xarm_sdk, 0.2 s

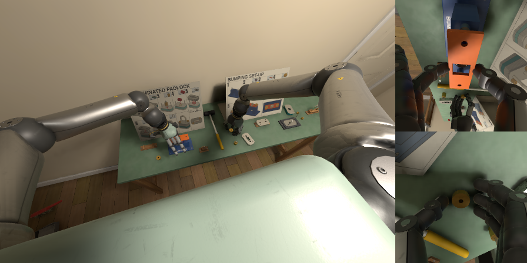R 499 -362 868, 0 0 -100, -69 -73 0, 35, tips 0 -27 145, 23 26 146, 0 26 146, -23 25 146. L 482 -13 963, -3 -31 -95, 100 -4 -1, 31, tips 0 25 145, 23 -84 143, 0 -23 146, -23 -84 143. Base. Head -16 58. Camera 122 -21 1600, 50 -15 -85, -28 -96 0
right.set_servo_cartesian([498.6, -361.9, 867.6, -179.9, 0.2, -43.4])
right.set_gripper_position(237)
right.move_thumb(0.0, -27.3, 144.8)
right.move_index(23.0, 25.7, 146.2)
right.move_middle(0.0, 25.7, 146.3)
right.move_ring(-23.0, 25.3, 146.4)
left.set_servo_cartesian([481.9, -12.8, 963.2, -179.3, 18.1, 87.7])
left.set_gripper_position(207)
left.move_thumb(0.0, 25.4, 144.6)
left.move_index(23.0, -84.4, 142.9)
left.move_middle(0.0, -23.0, 146.3)
left.move_ring(-23.0, -84.4, 142.9)
base.move(0.0, 0.0, 0.0)
head.move(-16.4, 58.5)

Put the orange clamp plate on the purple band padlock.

right.set_servo_cartesian([498.6, -361.8, 867.3, -179.9, 0.2, -43.4])
right.set_gripper_position(238)
right.move_thumb(0.0, -27.0, 145.0)
right.move_index(23.0, 25.3, 146.4)
right.move_middle(0.0, 25.3, 146.4)
right.move_ring(-23.0, 25.6, 146.4)
left.set_servo_cartesian([481.2, -13.2, 959.4, -179.3, 18.1, 87.8])
left.set_gripper_position(105)
left.move_thumb(0.0, 14.9, 141.6)
left.move_index(23.0, -89.3, 139.6)
left.move_middle(0.0, -7.4, 141.3)
left.move_ring(-23.0, -89.4, 139.5)
base.move(0.0, 0.1, 0.0)
head.move(-16.2, 58.4)
